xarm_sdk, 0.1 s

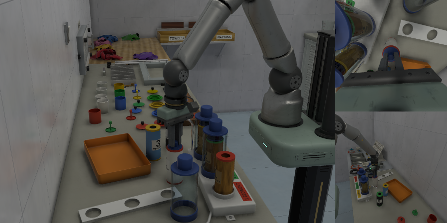R 472 182 144, 0 0 -100, 84 54 0, 16. Base. Camera 635 1209 660, -12 -92 -37, -99 13 0
arm.set_servo_cartesian([472.2, 182.1, 144.3, 179.8, 0.1, 122.4])
arm.set_gripper_position(126)
base.move(0.0, 0.0, 0.0)

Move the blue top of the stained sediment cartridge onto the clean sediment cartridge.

arm.set_servo_cartesian([471.5, 182.1, 143.7, 179.8, 0.1, 122.4])
arm.set_gripper_position(407)
